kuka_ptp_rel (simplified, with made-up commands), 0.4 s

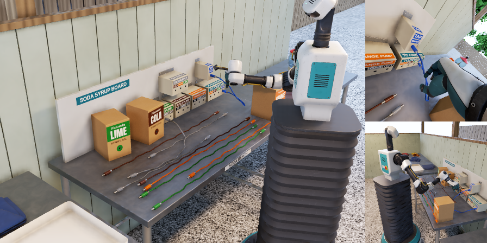R joints -2 46 101 -7 -92 89, 379 -594 193, 9 -27 -96, 10 -95 28, 10, tips 15 29 124, 15 65 125, 7 43 74, -10 40 66, -21 39 59. Torso joints 433. Base. Camera 307 1679 1053, 13 -89 -44, -99 -15 1

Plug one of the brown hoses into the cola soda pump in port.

PTP_REL {A1 2.62, A2 -7.54, A3 -3.78, A4 -7.74, A5 4.22, A6 -18.10}
GRIP(10.8)
